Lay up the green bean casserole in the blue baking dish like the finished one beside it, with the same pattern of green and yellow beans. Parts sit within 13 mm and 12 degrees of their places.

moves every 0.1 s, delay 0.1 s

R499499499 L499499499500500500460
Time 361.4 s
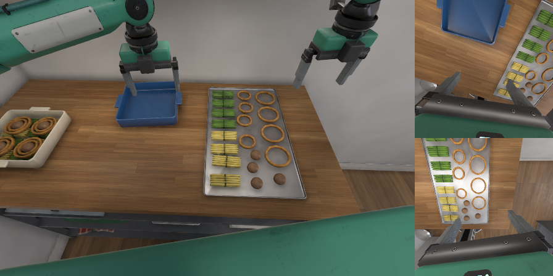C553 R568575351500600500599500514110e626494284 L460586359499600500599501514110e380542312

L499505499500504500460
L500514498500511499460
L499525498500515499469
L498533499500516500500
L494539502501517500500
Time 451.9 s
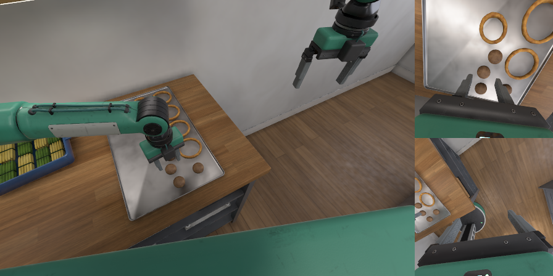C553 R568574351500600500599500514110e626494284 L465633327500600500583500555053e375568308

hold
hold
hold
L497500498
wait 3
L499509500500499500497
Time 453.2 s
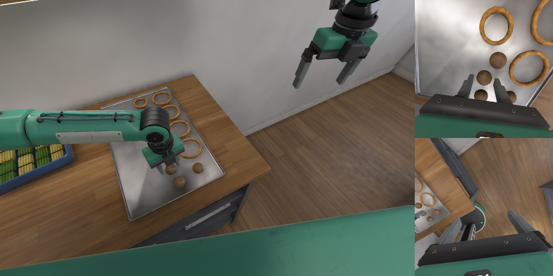C553 R568575351500600500599500514110e626494284 L464642327500600500583500556047e375572308

L499504499
L499501499500500500497
hold
L500499499500500500497
hold
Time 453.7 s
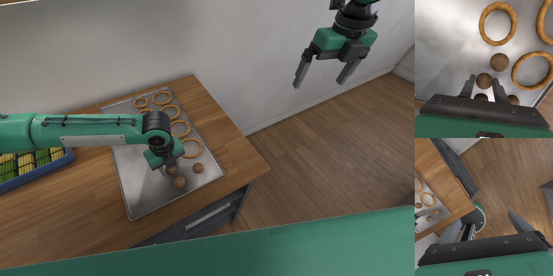C553 R568575351500600500599500514110e626494284 L464645327500600499583500556038e375574308

L500499499501500500497
L499493499
L499484498
L497473499
L493465501
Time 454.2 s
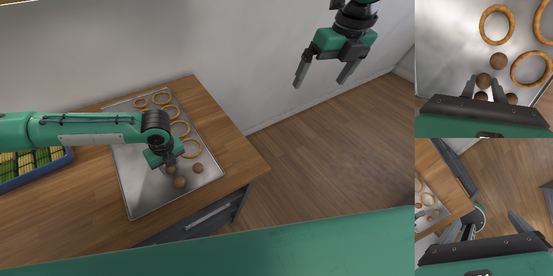C553 R568575351500600500599500514110e626494284 L464642327500600500583500556036e375573308

L482464504
L467469508e473480481
L455478511e467483473
L449488512e467488469
L448495513e471493469
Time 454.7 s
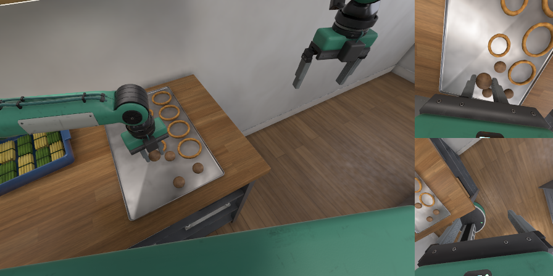C553 R568575351500600500599500514110e626494284 L451626331500600500583500556036e364563300

L448499514e474496469
L448499514e476497469
L448499514e478496470
L448500514
L448499514
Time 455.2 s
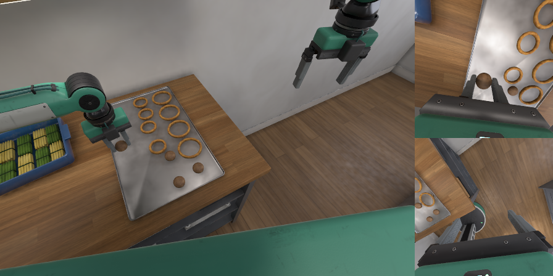C553 R568574351500600500599500514110e627494284 L424624338500600500583500556036e350559283

L447499513
L447499513
L448500513e492498483
L448500513e494495487
L449499514
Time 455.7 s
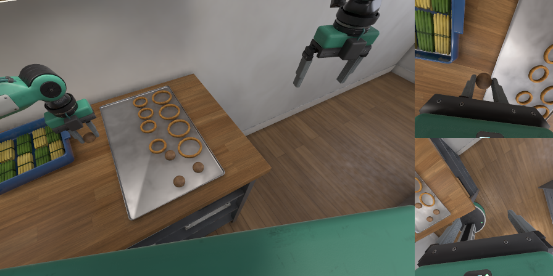C553 R568574351500600500599500514110e627494284 L396624346500600500583500556036e343559270

L449499514
L449499514
L448499513
L448499513
L449499514
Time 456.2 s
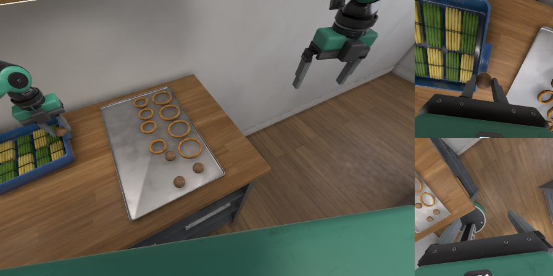C553 R568575351500600500599500514110e627494284 L368625354500600500583500556036e341559266

L453501513e503498507
L458505511
L468507508
L479511505
L489510503
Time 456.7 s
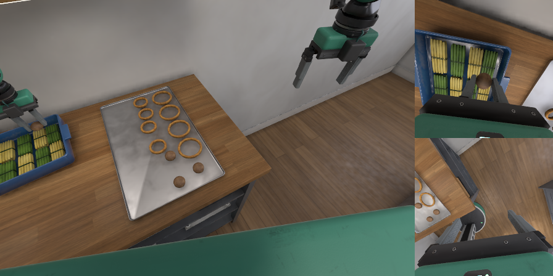C553 R568574351500600500599500514110e627494284 L344627361501600500583500556036e342559268

L496506501
L500502499
hold
L501499499
hold
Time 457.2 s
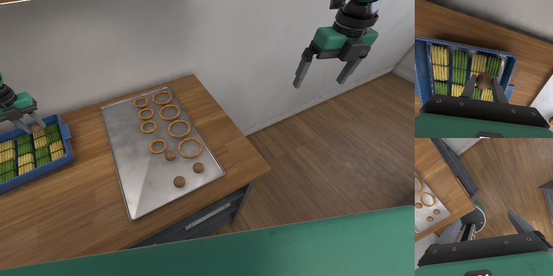C553 R568574351500600500599500514110e627494284 L341630362500600500583500556036e343561269

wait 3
L502498499
hold
hold
L501499499
hold
L501500499
L500506500
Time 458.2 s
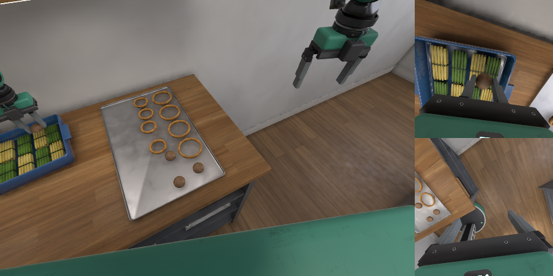C553 R568574351500600500599500514110e627494284 L341630362500600500583500556036e343561270

L500513501
L500516501
L501516500
L501513499501500500500
L501508499501500500508
